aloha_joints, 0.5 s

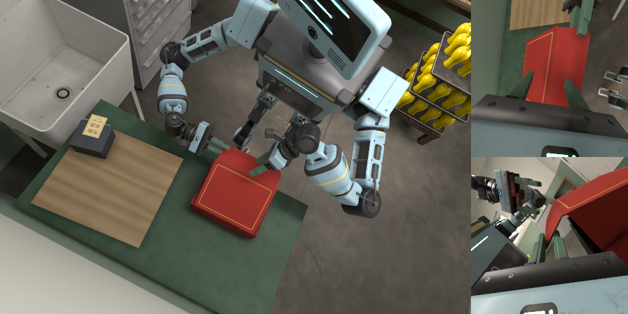R joints 58 44 -46 104 -40 56 -39, 429 -77 190, -14 99 0, 71 10 -70, 16. L joints 93 30 -57 130 -118 96 -4, 439 49 255, 42 -36 -83, -90 -8 -42, 62. Torso joints 426. Base. Camera 832 46 1137, -39 -8 -92, -55 82 17
[1.621, 0.523, -0.996, 2.277, -2.060, 1.678, -0.068, 0.56, 1.004, 0.776, -0.806, 1.807, -0.698, 0.984, -0.682, 0.15, 0.426, 0.000, 0.000, 0.000]

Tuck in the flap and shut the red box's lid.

[1.597, 0.379, -1.155, 2.144, -2.241, 1.681, 0.025, 0.56, 0.927, 0.678, -0.699, 1.724, -0.804, 1.074, -1.192, 0.12, 0.426, 0.000, 0.000, 0.000]
